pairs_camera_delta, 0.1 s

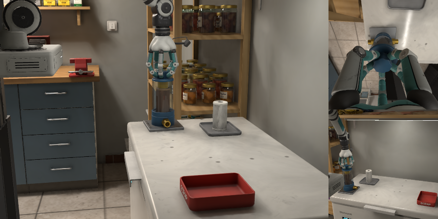R -5 -140 1557, 1 97 24, -68 18 -71, 35, tips 0 -27 144, 24 -4 144, 10 22 145, -18 18 145, -26 -11 145. Base. Camera 445, 0 -97 -23

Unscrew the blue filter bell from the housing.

position x=-2 y=+9 z=+3 rotation rx=-0.6 ry=-17.5 rz=-4.2 grip=-15 thumb thumb_x=+0 thumb_y=+27 thumb_z=-17 index index_x=-37 index_y=+9 index_z=-27 middle middle_x=-19 middle_y=-34 middle_z=-29 ring ring_x=+27 ring_y=-31 ring_z=-30 little little_x=+39 little_y=+15 little_z=-29 | base forward=+0 left=+0 turn_left=+0.0
